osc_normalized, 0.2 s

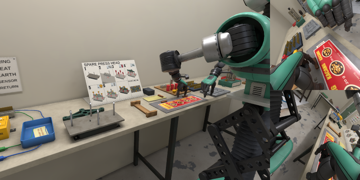R 308 -139 65, 1 0 -100, 0 100 0, 40, tips 15 9 125, 15 84 126, 6 43 74, -10 41 66, -22 39 60. L 469 -59 29, 1 0 -100, -2 100 0, 42, tips 15 -7 125, 15 -86 126, 7 -44 74, -10 -40 66, -22 -39 60. Base. Camera -264 884 424, 78 -54 -31, -56 -83 3

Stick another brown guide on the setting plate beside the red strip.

[0.000, 0.000, 0.000, 0.000, 0.000, 0.000, 0.17, 0.000, 0.000, 0.000, 0.000, 0.000, 0.000, 0.000, 0.000, 0.000, 0.000, 0.000, 0.000, 0.000, 0.000, 0.000, -0.003, -0.002, -0.015, 0.000, 0.000, 0.000, 0.11, 0.000, 0.000, 0.000, 0.000, 0.000, 0.000, 0.000, 0.000, 0.000, 0.000, 0.000, 0.000, 0.000, 0.000, 0.000, 0.000, 0.000, 0.000]
